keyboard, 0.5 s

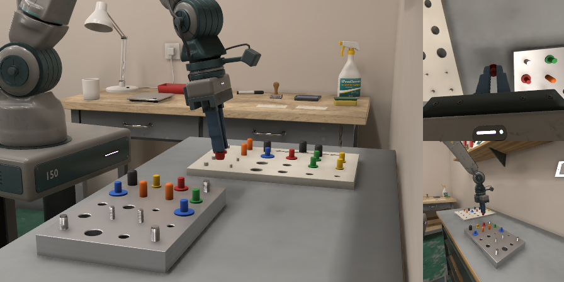R 15 218 962, 17 98 -5, -31 0 -95, 10. Camera 315, 0 22 98, 100 0 0

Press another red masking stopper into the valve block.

> a79 f1 s84 x10
